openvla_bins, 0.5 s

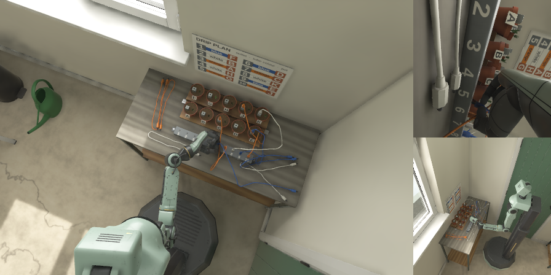R 68 32 1497, 93 19 32, 15 -98 14, 0, tips 23 41 129, 25 67 131, 8 54 76, -13 51 68. Base. Camera 1519, 0 -24 -97

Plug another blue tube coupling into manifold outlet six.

123 127 128 128 128 128 1 130 143 118 132 114 117 128 128 128 128 128 128 128 128 128
